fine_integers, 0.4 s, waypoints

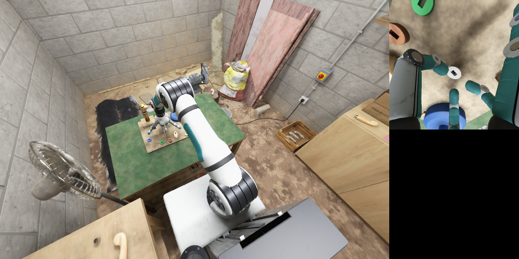R 682 88 37, 0 0 -100, 98 -22 0, 40, tips 0 -28 133, 112 -37 129, 16 23 132, -16 22 133, -113 -37 129. Base. Camera 10 157 894, 53 -25 -81, -42 -91 0
68161,8800,3707,24552,19600,-28,3979,0,-2796,13257,11231,-3655,12946,1636,2270,13241,-1634,2241,13256,-11274,-3666,12928,0,0,0

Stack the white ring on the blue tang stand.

68142,8757,1305,24554,19600,-29,3989,0,-2693,13256,11283,-3615,12980,1674,2214,13276,-1643,2267,13271,-11233,-3648,12869,-1,2,1
